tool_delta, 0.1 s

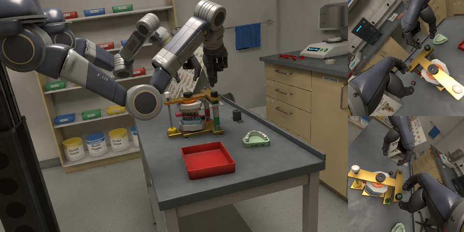R 102 200 933, 0 100 0, 16 0 99, 38, tips 15 20 124, 24 73 125, 6 73 125, -10 40 66, -21 39 59. L 20 202 1054, 1 100 0, -100 1 4, 46, tips 15 -16 124, 23 -77 125, 6 -77 125, -10 -41 65, -22 -39 59. Base. Camera 393, -4 31 95, 99 13 0

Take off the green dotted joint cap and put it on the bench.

R500500500500500500499t500500500i500500500m500499500r500500500l500500500 L543509501499500488499t500500500i501499500m500500500r500501500l501500500 B500500500
